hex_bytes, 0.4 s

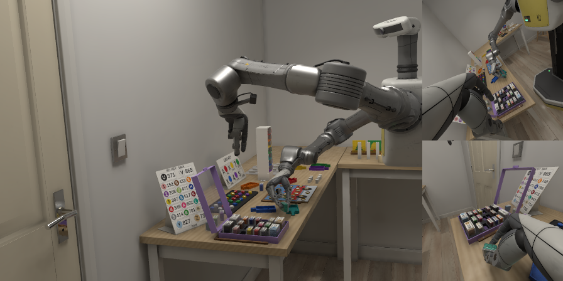R 248 550 1791, 18 82 -54, -95 0 -32, 6, tips 16 35 134, 17 65 136, 7 48 69, -11 45 61. L 74 262 1441, -1 100 1, -30 0 -95, 29, tips 14 -20 134, 17 -82 136, 7 -47 80, -11 -43 71. Base. Camera 609, -1 16 99, 100 6 0

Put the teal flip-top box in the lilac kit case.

8286937BB95D5C6383FFF800800800800800800800800800800800800800800800800800800B89800800800800800800800800800800800800800800800
